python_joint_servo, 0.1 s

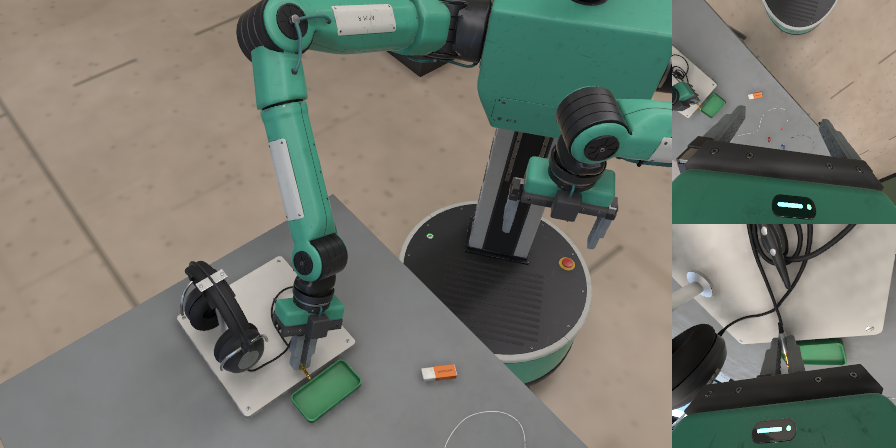R joints -60 142 27 94 -100 31 -159, 708 -364 40, 47 -6 -88, -56 75 -35, 10. L joints 114 14 -88 84 -68 100 -108, 563 -15 343, 0 0 -100, 0 100 0, 110. Torso joints 581. Camera 1222 -159 1112, -60 -16 -78, -26 97 0
right.servo_j([-1.054, 2.479, 0.474, 1.647, -1.738, 0.540, -2.766])
right.gripper.move(0.010)
left.servo_j([1.986, 0.241, -1.528, 1.459, -1.184, 1.750, -1.878])
left.gripper.move(0.110)
torso.move(0.581)

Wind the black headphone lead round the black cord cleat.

right.servo_j([-1.096, 2.504, 0.575, 1.627, -1.545, 0.526, -2.861])
right.gripper.move(0.000)
left.servo_j([1.986, 0.240, -1.528, 1.460, -1.184, 1.750, -1.877])
